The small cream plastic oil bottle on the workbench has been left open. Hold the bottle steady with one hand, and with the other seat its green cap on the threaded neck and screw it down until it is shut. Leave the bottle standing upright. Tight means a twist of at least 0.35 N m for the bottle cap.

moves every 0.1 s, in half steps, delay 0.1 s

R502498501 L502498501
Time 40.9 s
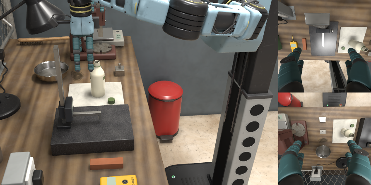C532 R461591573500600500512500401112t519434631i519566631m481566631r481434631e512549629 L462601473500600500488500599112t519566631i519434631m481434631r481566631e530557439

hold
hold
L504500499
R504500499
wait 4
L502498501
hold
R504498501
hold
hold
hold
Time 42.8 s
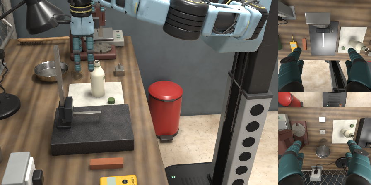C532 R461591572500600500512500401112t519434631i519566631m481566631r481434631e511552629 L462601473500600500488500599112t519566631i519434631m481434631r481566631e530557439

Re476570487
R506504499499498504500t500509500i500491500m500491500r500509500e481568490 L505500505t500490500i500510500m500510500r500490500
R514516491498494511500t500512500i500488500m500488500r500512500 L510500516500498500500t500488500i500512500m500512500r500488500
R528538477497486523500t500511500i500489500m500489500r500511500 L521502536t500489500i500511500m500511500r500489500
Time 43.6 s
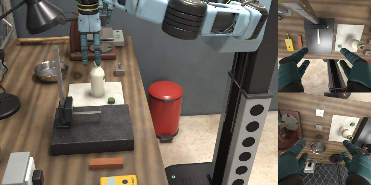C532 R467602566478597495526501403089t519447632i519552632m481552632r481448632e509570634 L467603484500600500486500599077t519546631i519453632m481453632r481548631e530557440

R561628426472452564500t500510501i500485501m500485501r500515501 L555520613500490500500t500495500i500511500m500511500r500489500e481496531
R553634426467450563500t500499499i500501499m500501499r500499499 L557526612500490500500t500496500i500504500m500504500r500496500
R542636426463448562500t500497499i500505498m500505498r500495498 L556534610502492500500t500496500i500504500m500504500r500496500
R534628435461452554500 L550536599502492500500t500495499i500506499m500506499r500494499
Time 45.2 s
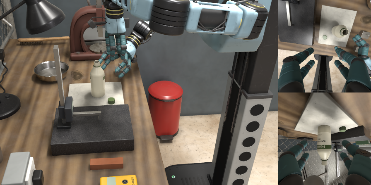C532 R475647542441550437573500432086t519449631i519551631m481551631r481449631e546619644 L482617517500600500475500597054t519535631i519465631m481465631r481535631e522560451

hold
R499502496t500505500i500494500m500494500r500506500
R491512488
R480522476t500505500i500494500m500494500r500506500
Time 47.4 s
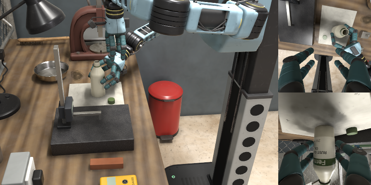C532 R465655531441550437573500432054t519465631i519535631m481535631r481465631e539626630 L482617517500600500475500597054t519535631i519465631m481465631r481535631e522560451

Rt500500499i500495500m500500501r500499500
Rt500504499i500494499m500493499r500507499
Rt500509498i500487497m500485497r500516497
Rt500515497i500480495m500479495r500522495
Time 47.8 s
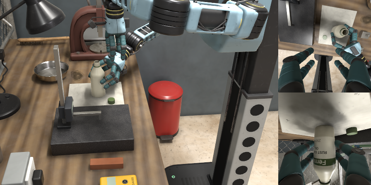C532 R465655531441550437573500432048t519467631i519531631m481533631r481466631e539626630 L482617517500600500475500597054t519535631i519465631m481465631r481535631e522560451

hold
R502494500 L502504500
R502484501m500479495r500519496 L502520500
R504470507t500512498 L502544500
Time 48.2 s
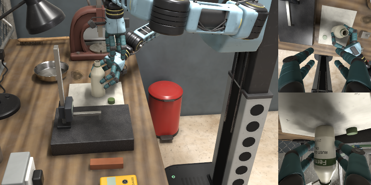C532 R465655531441550437573500432044t519470630i519530631m481532631r481469631e539626630 L482618517500600500475500597054t519535631i519465631m481465631r481535631e522560451

R508454527e497478531 L502578500
R513448548e502466551 L504606499
R516458568e513458567 L504624499
R517474574e520456567 L504630501500500502500
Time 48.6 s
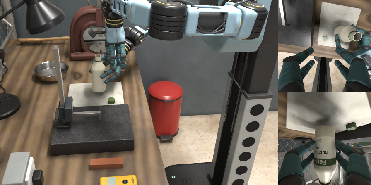C532 R465649535441550437573500432044t519470631i519530631m481532631r481469631e539623634 L482628517500600500475500597054t519535631i519465631m481465631r481535631e521564452

R516490562e521462555 L504624501
R510498545e517474537 L504608499
R508500525e509484521 L504582499
Re504492509 L503556497
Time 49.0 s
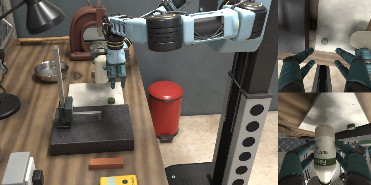C532 R467647545441550437573500432044t519470631i519530631m481532631r481469631e542617644 L482648517500600500475500597054t519535631i519465631m481465631r481535631e519573453

L503530497
L501514498
hold
hold
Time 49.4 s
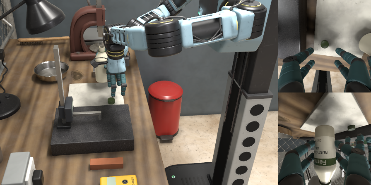C532 R468647546441550437573500432044t519470631i519530631m481532631r481469631e543616645 L482655517500600500475500597054t519535631i519465631m481465631r481535631e519577454

hold
hold
hold
L504498499
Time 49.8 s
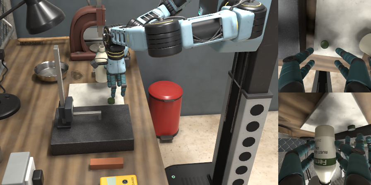C532 R468647546441550437573500432044t519470631i519530631m481532631r481469631e543616645 L482655517500600500475500597054t519535631i519465631m481465631r481535631e519577454

R501498498
L504496499
hold
hold
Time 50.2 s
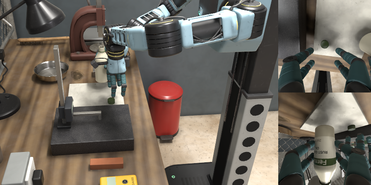C532 R468647546441550437573500432044t519470631i519530631m481532631r481469631e543616645 L482655517500600500475500597054t519535631i519465631m481465631r481535631e519577454

hold
L502518500t500498500i500502500m500502500r500498500
L500536500t500495500i500505500m500505500r500495500
L500554500
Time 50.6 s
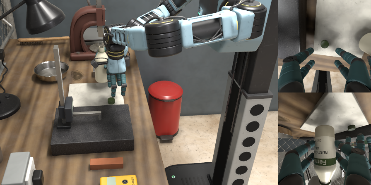C532 R467647546441550437573500432044t519470631i519530631m481532631r481469631e542616645 L482655517500600500475500597053t519535631i519465631m481465631r481535631e519577454

L500558500t500495500i500505500m500505500r500495500e497528515
L502552500500502500500t500497499i500505499m500505499r500495499e497520513
L502538500t500490498i500514497m500514497r500486497
L502522500t500496499i500505499m500505499r500495499
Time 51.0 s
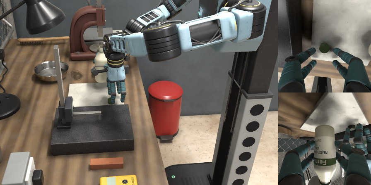C532 R467647546441550437573500432044t519470631i519530631m481532631r481469631e542616645 L482664517500600500475500597042t519529631i519471631m481471631r481529631e519581456

Lt500501501i500498501m500498501r500502501
Lt500504501
Li500496501m500496501r500504501
hold
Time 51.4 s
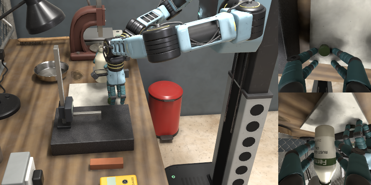C532 R467647546441550437573500432044t519470631i519530631m481532631r481469631e542617645 L482667517500600500476500597036t519526631i519474631m481474631r481526631e518582457

hold
Lt500494500i500506500m500506500r500494500
Lt500488500i500512500m500512500r500488500
Lt500493500i500507500m500507500r500493500
Lt500489496i500517494m500517494r500483494
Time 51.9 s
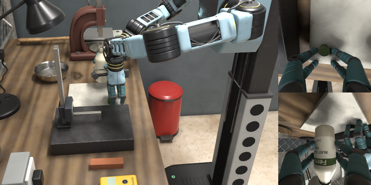C532 R467647546441550437573500432044t519470631i519530631m481532631r481469631e542617645 L482667517500600500476500597028t519522631i519478631m481478631r481522631e518582457

Lt500481491i500530485m500528486r500472486
Lt500476488i500538478m500533480r500467480
L504496499m500522486r500478486
L504486499t500476489i500538478m500521487r500479487
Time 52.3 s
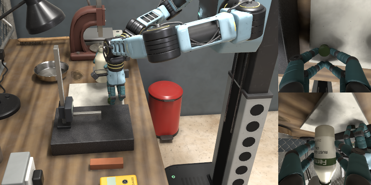C532 R467647546441550437573500432044t519470631i519530631m481532631r481469631e542617645 L482667517500600500476500597020t519517630i519481631m481495626r481505626e518582457

L502468500t500477489
L502436500t500477490i500537479
L502404500
L500376502t500478490i500536480m500520488r500480488
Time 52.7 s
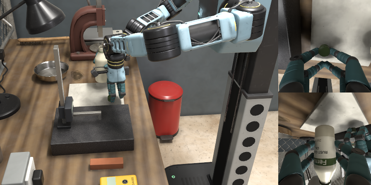C532 R467647546441550437573500432044t519470631i519530631m481532631r481469631e542617645 L482663517500600500476500597020t519517630i519481631m481495626r481505626e519580456

L501358506m500519488r500481488e505434487
L501348512t500479491i500535481e503428497
L499346523m500519489r500481489e500428510
L495352542r500482489e493436532
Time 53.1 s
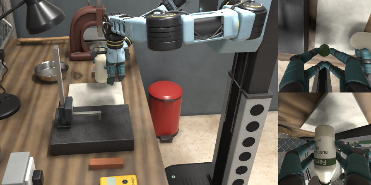C532 R467647546441550437573500432044t519470631i519530631m481532631r481469631e542617645 L482642518499600500476500597020t519517630i519481631m481495626r481505626e519570453

L492362561e488442554
L489388585
L487416602t500480491i500534482m500518489r500482489
L486452608500498500500
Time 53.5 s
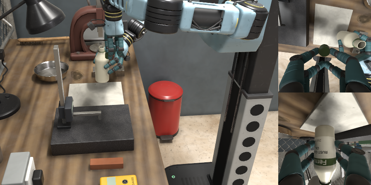C532 R468647546441550437573500432044t519470631i519530631m481532631r481469631e542617645 L480620526500600500476500597020t519517630i519481631m481495626r481505626e518561460

L489480601
L490504582t500480492m500517490r500483490
L494518563
L497522540502500501500
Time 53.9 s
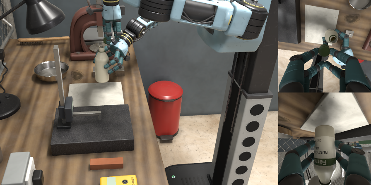C532 R467647546441550437573500432044t519470631i519530631m481532631r481469631e542617645 L477615543500600499475501597020t519517630i519481631m481495626r481505626e515559476

L499520523i500533483
L500514508t500480492
Lm500516490
L502502500r500484490
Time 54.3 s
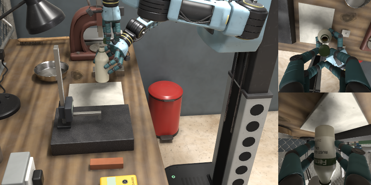C532 R467647546441550437573500432044t519470631i519530631m481532631r481469631e542617645 L477618548500600500475500597020t519518630i519481631m481495626r481505626e514562481

hold
Rt499511498i501480495m501479494r501518496
hold
hold
